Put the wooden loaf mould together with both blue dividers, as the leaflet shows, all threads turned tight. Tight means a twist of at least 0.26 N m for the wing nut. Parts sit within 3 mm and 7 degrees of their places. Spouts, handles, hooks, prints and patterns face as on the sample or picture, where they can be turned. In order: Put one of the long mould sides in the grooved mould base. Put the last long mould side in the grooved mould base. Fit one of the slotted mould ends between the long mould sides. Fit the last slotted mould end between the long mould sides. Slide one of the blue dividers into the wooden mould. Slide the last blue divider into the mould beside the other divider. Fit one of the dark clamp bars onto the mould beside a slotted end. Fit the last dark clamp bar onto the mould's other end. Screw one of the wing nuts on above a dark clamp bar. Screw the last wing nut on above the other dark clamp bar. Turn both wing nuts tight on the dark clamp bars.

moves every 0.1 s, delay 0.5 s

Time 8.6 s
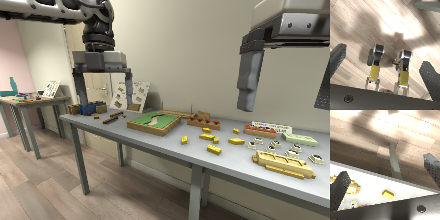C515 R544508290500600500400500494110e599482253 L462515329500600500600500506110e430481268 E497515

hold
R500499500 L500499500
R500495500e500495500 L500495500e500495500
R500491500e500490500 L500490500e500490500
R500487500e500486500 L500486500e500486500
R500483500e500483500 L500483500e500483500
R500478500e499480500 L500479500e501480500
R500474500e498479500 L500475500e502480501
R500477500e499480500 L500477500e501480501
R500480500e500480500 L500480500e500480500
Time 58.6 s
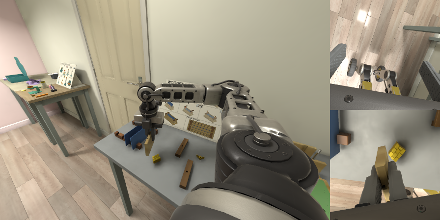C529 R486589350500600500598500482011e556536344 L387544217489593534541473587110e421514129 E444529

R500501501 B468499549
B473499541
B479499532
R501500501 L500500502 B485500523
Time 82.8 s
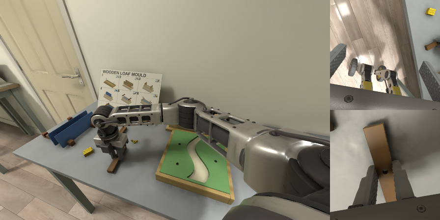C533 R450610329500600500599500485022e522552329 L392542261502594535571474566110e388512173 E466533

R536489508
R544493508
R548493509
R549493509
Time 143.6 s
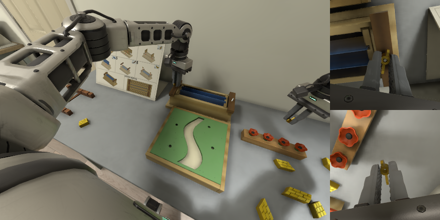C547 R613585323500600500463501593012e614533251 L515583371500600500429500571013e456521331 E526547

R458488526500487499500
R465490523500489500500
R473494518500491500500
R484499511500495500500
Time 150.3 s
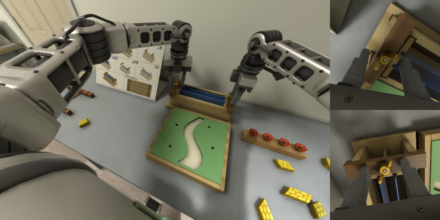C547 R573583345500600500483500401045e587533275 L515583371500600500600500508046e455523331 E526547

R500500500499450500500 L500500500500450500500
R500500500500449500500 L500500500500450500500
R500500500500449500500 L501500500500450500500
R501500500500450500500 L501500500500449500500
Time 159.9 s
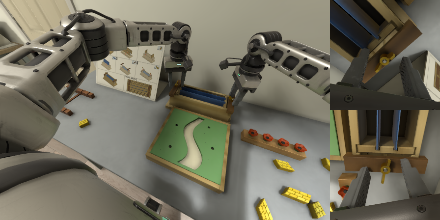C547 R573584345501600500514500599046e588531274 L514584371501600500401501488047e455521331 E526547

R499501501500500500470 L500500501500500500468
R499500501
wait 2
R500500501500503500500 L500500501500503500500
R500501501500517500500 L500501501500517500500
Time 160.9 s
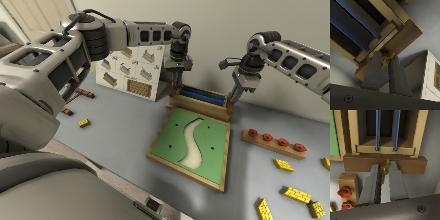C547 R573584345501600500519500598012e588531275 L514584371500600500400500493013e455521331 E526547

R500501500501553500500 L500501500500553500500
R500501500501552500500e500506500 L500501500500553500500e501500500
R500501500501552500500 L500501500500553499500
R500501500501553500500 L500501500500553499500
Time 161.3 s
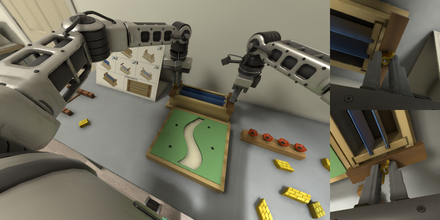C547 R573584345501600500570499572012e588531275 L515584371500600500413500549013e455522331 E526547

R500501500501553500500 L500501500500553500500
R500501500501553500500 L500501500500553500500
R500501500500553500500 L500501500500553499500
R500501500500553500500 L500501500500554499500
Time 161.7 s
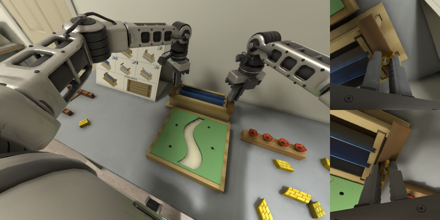C547 R573584345501600500599499490012e588533275 L514583371500600500485500599013e455523331 E526547

R500501500501553500500 L500501500500554500500
R500501500501552500500 L500501500501553500500
R500501500500552500500 L500501500501553499500
R500501500500553500500 L500501500500553500500e501497500
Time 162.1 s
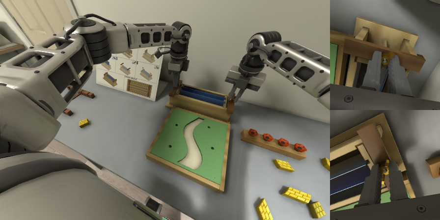C547 R573584345501600500569500427012e587533275 L514584371500600500553500585013e455524331 E526547

R500501500501553500500 L500500500500553500500
R500500500501553500500 L500500500500553500500
R500500500501550500500 L500500500500551500500
R500500500501539500500 L500500500500539499500
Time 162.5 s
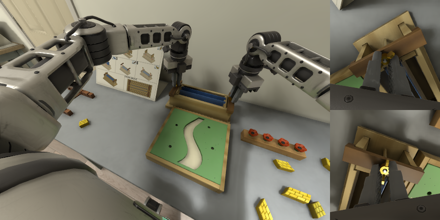C547 R573584345501600500496500400012e587534275 L515584371500600500598500519013e455525331 E526547

R500500500501525500534 L500500500500525499534
R500500500500512500500 L500500500500512500500
hold
R500500501
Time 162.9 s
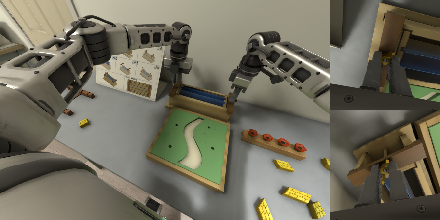C547 R573584345501600500421501438012e587535275 L515584371500600500578500437013e455524331 E526547

R500500501501497500500 L500500500500497499500
R500500500500483500500 L500500500500483499500
R500500500500468500500 L500500500500468500500
R500500500500458500500 L500500500500458500500
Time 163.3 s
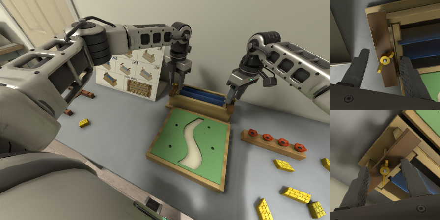C547 R573584345501600499412500452046e587535275 L515584371500600500567500426047e455525331 E526547

R500500500500452500500 L500500500500452500500
R500500500499450500500 L500500501499450500500
R500500500499449500500 L500500501499449500500
R500500500500449500500 L500500500500449500500
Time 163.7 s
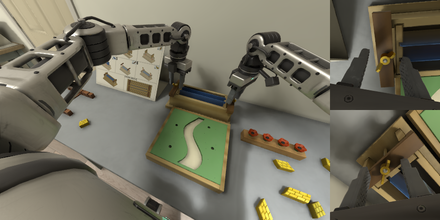C547 R573584345501600500433501426046e587535275 L515584371501600500588499452047e454525331 E526547

R500500500500450500500 L500500499500450501500
R500500500500450500500 L500500500500450500500e501495500
R500500501500449500500 L500500500500449500500
R501500500500449500500 L500500500499449500500
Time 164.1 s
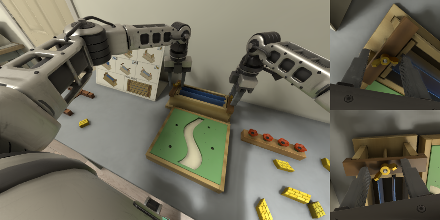C547 R573584345501600500494500400046e587534275 L514584371501600500599499517047e455525331 E526547

R500500500499450500500 L500500500499450500500
R500500500499450499500 L500500500500450500500
R500500500500450500500 L501500500500450500500
R500500500500450500500 L500500500500449500500
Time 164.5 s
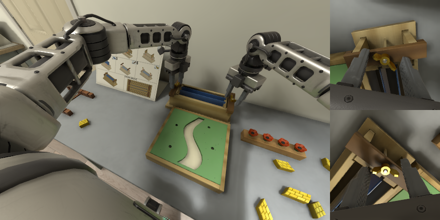C547 R573584345501600500565500424046e588533275 L514584371500600500559500581047e455523331 E526547

R500500500500449500500 L500500500500449500500
R500499500499449500500 L500500500500450500500
R500499500499450500500 L500500500500450500500
R500500500500450500500 L500500500499450500500
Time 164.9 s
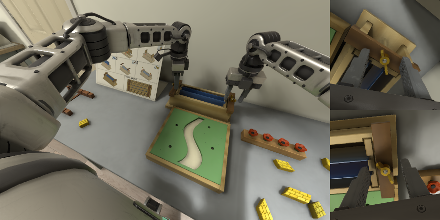C547 R573584345501600500600499500046e588532275 L515584371501600500477501597047e455523331 E526547

R500501500500449500500 L500500500499449500500e502496500
R500501500499449500500 L500500500500449501500
R500500500499450500500 L500500500500450500500
R500500500500450500500 L500500500500450500500
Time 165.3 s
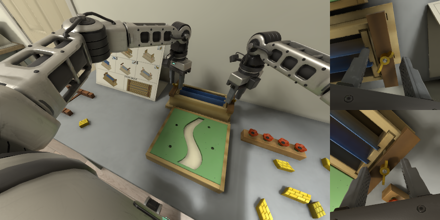C547 R573584345501600500572499570046e588531275 L515584371501600500416501554047e455522331 E526547

R500500500500450500500 L500500500499449500500
R500500500499449500500 L501500500499449500500
R500500500499449500500 L500500500500450500500
R500500500499450500500 L500500500500450501500
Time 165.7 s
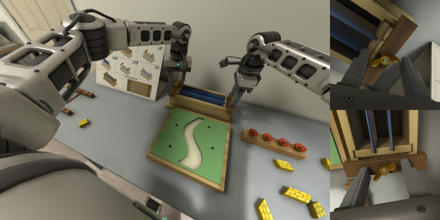C547 R573584345501600500512500599046e588531275 L515584371501600500401501489047e455521331 E526547

R500499500500450500500 L500500500499449500500e501494499
R500500500500449500500 L500500500500449500500
R500500500499452500500 L500500500500452500500
R500500500499463500500 L500500500499463500500
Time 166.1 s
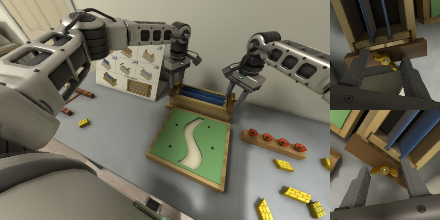C547 R573584345501600500439500579046e588530275 L515584371501600500436500423047e455520331 E526547

R500500500500475500500 L500500500499476500500
R500500500500488500500 L500500500500488500500
R500500500500497500500
R500500500
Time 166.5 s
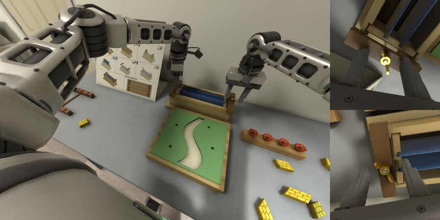C547 R573584345501600500400501510046e587530275 L515584371501600500514500401047e456518330 E526547

hold
R500500500500500500484 L500500499500500500484
R500500499 L499500499
R500500498 L499500499
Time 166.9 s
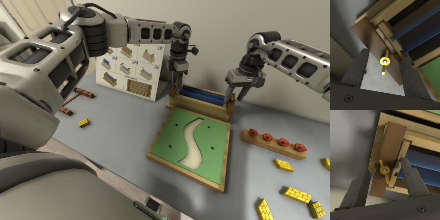C547 R573584345501600500400501493046e588530275 L515584371501600500530500405047e456518330 E526547

hold
hold
R500500500500500500470 L500500500500500500470
hold
hold
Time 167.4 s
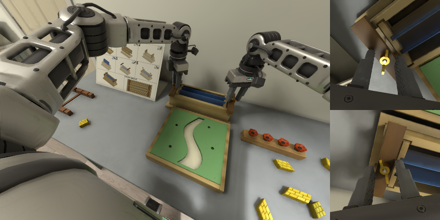C547 R573584345501600500400501493030e588530274 L514584371501600500530500405031e455518330 E526547

hold
R500500500500503500500 L500500500500503500500
R500500500500517500500 L500500500500517500500
R500501500500532500500 L500500500500532500500
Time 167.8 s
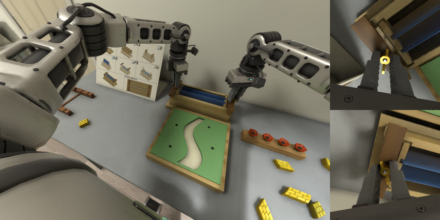C547 R573584345501600500400501493013e588530274 L514584371501600500530500405013e455518330 E526547

R500501500501542500500 L500501500500544500500
R501501500501548500500 L500501500500551500500
R501501500500550500500 L500501499501554500500
R501501500500551500500e499506500 L500501499501554500500
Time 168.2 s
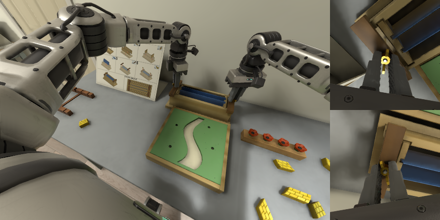C547 R573584345501600500400501504012e588530274 L514584371501600500519500402013e455518330 E526547

R501501500500551500500 L500501500500554500500
R501501500501551500500 L500501500500554500500
R501501500501551500500 L500501500501554500500
R501501500500551500500 L500500500501554499500
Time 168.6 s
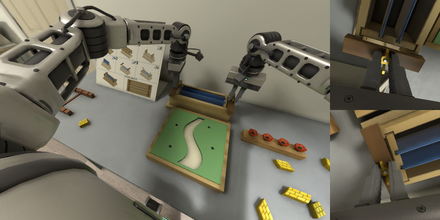C547 R573584345501600500426501567012e588530274 L514584371501600500448500415013e455520331 E526547

R501501500500550500500 L499500500500555499500
R501501499500550500500 L499500500500555500500
R501501499500551499500 L499500501500554500500
R501501499500551499500 L499500501501554500500e500498500
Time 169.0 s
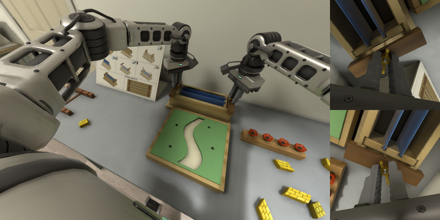C547 R573584345500600500504500600012e588532274 L514584371500600500400500490013e455521331 E526547

R501501500501551500500 L499500501501554500500
R501500500501551500500 L499500501501554500500
R501500500500551499500 L499500501500554500500
R500500499500550499500 L499500502500554500500
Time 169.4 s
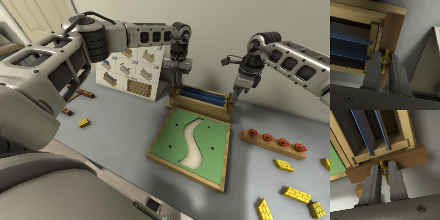C547 R573584345500600500566500575012e588532275 L515584371501600499419501559013e455523331 E526547

R500500499500550500500 L498500502501554500500
R501500500501551500500 L499500501501554499500
R501500500501551499500 L499500501501554500500
R501500500500551500500 L499500501501554500500
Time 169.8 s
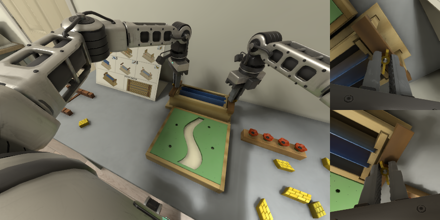C547 R573584345500600500600500508012e588533275 L515584371501600499489501599013e455522331 E526547

R501500500500551500500 L499500501501554500500
R500500501500551499500 L499500501501554500500
R500500501501550499500 L499500501501554500500
R500500500501550500500 L499500501500554500500
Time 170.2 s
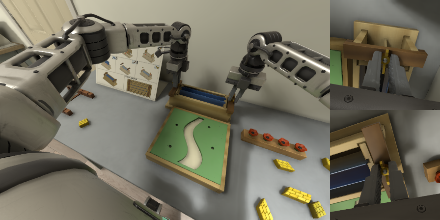C547 R573584345501600500577500436012e588533274 L515584371501600499566500575013e454523331 E526547

R500500500501551500500 L500500501500554500500e500497499
R500500500500551500500 L500500501501552499500
R500500500500550500500 L500500501501540499500
R500500500501548500500 L500500501500525500500
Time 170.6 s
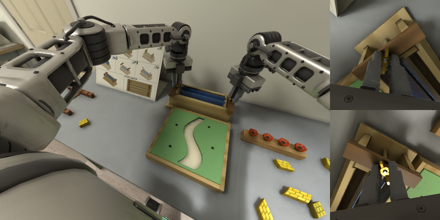C547 R573584345501600500510500401012e588534274 L514584371500600500600500503013e454524331 E526547

R500500500501538500500 L500500500500512500500
R500500500500525500533 L500500500500504500533
R500500501500512500500
R500500501
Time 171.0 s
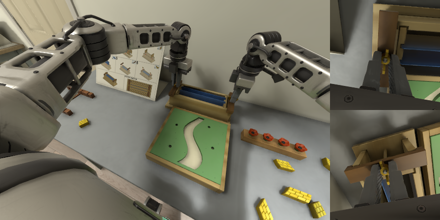C547 R573584345501600500431500427012e587535275 L514584371501600500573499432013e454524331 E526547

R500500500
R500500500500497500500 L500500500500497500500
R500500500500483500500 L500500500500483500500
R500500500500468500500 L500500500500467500500
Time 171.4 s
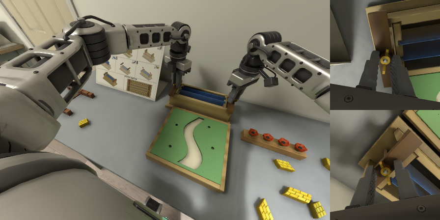C547 R573584345501600499412500453045e587535275 L514584371501600500568499427046e454524331 E526547

R500500500500458500500 L500500500500457500500
R500500500500452500500 L500500500500452500500
R500500500500450500500 L500500500499450500500
R500500500499449500500 L500500500499450500500
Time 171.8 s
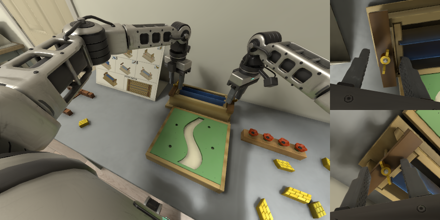C547 R573584345501600500418500443045e587535275 L514584371501600500576499435046e454524331 E526547

R500500500499449500500 L501500500500450500500
R500500500500450500500 L500500500500449500500
R500500500500450500500 L500499500500449500500
R500500500500449500500 L500500500500450500500e500496500
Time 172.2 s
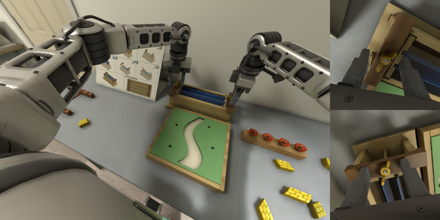C547 R573584345501600500473500404045e588534274 L514584371501600500600499500046e454524331 E526547

R500500500500449500500 L500500500499450500500
R500500500499450500500 L500500500499450500500
R500500500499450500500 L500501500500450500500
R500500500500449500500 L500500500500449500500
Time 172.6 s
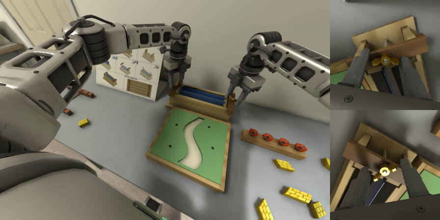C547 R573584345501600500548500412045e588533274 L514583371501600500572500570046e454524331 E526547

R500500500500449500500 L500500500500449500500
R500500500500450500500 L500500500499450500500
R500500500500450500500 L500500500499450500500
R500500500499450500500 L500500500500449501500e501495499
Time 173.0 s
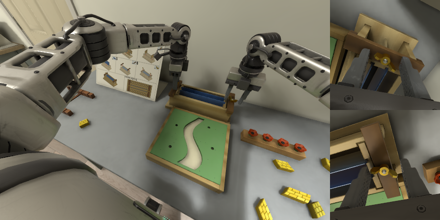C547 R573584345501600500596499471045e588533274 L514584371501600500503500600046e454523331 E526547

R500499500499450500500 L500500499500449501500
R500500500500449500500 L500499500500450500500
R500500500500449500500 L500500500500450500500
R500500500499450500500 L500500500499449500500
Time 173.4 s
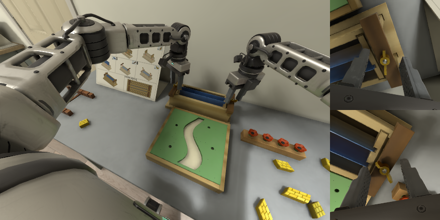C547 R573584345501600500589499546045e589532274 L514584371501600499433501574046e454523331 E526547

R500500500499450500500 L500500500499449500500
R500500500500449500500 L500500500500450500500
R500500500500449500500 L500500500500450500500
R500500500499450500500 L500500500500450500500e500494499
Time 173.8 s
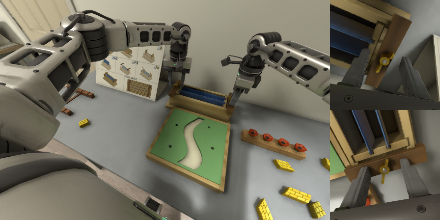C547 R573584345501600500523500597045e588531274 L514584371500600500400500496046e455521331 E526547

R500500500499450500500 L500500500500449500500
R500500500499449500500 L500500500499449500500
R500500500500449500500 L500500500499450500500
R500500500500452500500 L500500500499452500500
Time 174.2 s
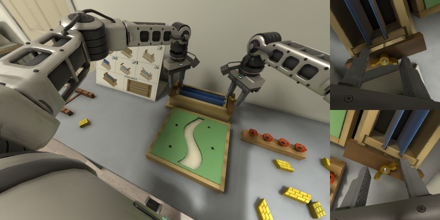C547 R573584345501600500457500590045e589531274 L514584371501600500424501435046e454521331 E526547

R501500500499463500500 L500500500500463500500
R500500500499476500500 L500500500500476501500
R499500500500488500500 L500500500500488500500
L501500500500496500500
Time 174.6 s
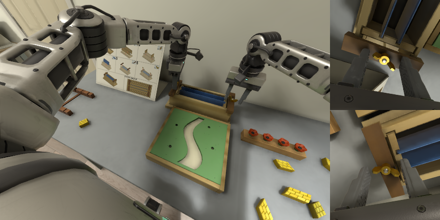C547 R573584345501600500406501534045e588530274 L514584371501600500491500400046e455519330 E526547

hold
R500500500500500500500 L500500500
hold
hold
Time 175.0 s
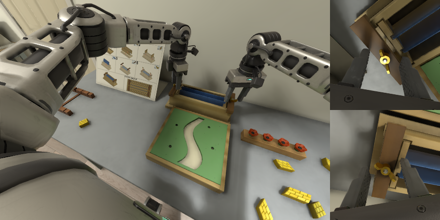C547 R573584345501600500400501495045e588530274 L514584371501600500531500405046e455518330 E526547

R500500500500500500484 L500500500500500500484
R499500500500500500460 L499500500500500500460
R499500500500500500466 L499500500500500500470
hold
hold
